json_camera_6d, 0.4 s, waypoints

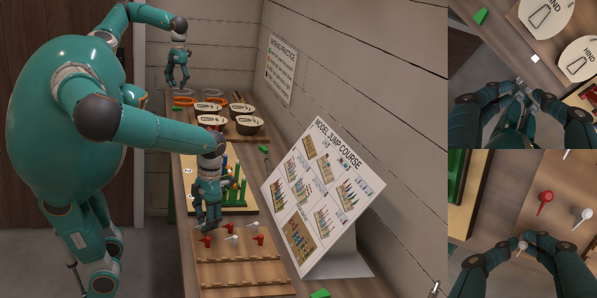R -51 201 1101, -9 90 42, 57 39 -72, 7, tips 0 -14 146, 12 10 147, -12 10 147. L -192 -266 1695, -8 90 43, 80 31 -51, 28, tips 0 23 145, 12 -22 146, -12 -22 147. Base. Camera 685, 9 -90 -42
{"right": {"position": [-0.051, 0.201, 1.101], "rotation": [0.814, -0.180, 0.553, 0.575, 0.391, -0.719], "gripper": 0.007, "thumb": [0.000, -0.014, 0.146], "index": [0.012, 0.010, 0.147], "middle": [-0.012, 0.010, 0.147]}, "left": {"position": [-0.192, -0.266, 1.695], "rotation": [0.594, -0.300, 0.746, 0.800, 0.313, -0.512], "gripper": 0.028, "thumb": [0.000, 0.023, 0.145], "index": [0.012, -0.022, 0.146], "middle": [-0.012, -0.022, 0.147]}, "base": [0.000, 0.000, 0.000]}

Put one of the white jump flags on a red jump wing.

{"right": {"position": [-0.051, 0.201, 1.101], "rotation": [0.814, -0.180, 0.553, 0.575, 0.391, -0.719], "gripper": 0.000, "thumb": [0.000, -0.006, 0.142], "index": [0.012, 0.003, 0.144], "middle": [-0.012, 0.004, 0.144]}, "left": {"position": [-0.192, -0.266, 1.695], "rotation": [0.594, -0.300, 0.746, 0.800, 0.313, -0.512], "gripper": 0.028, "thumb": [0.000, 0.024, 0.145], "index": [0.012, -0.022, 0.146], "middle": [-0.012, -0.022, 0.147]}, "base": [0.000, 0.000, 0.000]}
